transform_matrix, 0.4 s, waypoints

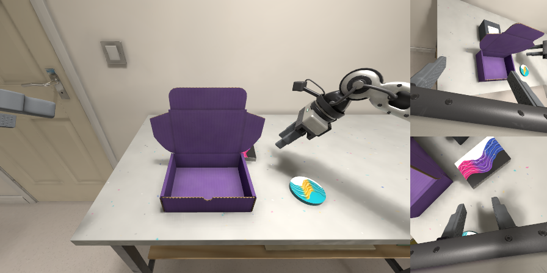R 451 -323 110, 34 37 -87, 73 -68 -1, 46. L 367 196 289, 59 -54 -61, -45 -84 30, 110. Base. Head -11 36. Camera 126 -18 390, 80 -16 -58, -20 -98 0
right matrix: 0.594 0.731 0.335 0.451 0.631 -0.682 0.369 -0.323 0.499 -0.007 -0.867 0.110; gripper: 0.046
left matrix: 0.668 -0.455 0.589 0.367 -0.099 -0.839 -0.535 0.196 0.738 0.299 -0.605 0.289; gripper: 0.110
base: 0.000 0.000 0.000
head: -0.201 0.620

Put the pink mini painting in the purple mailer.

right matrix: 0.456 0.850 0.263 0.525 0.738 -0.527 0.422 -0.299 0.498 0.002 -0.867 0.091
head: -0.199 0.620
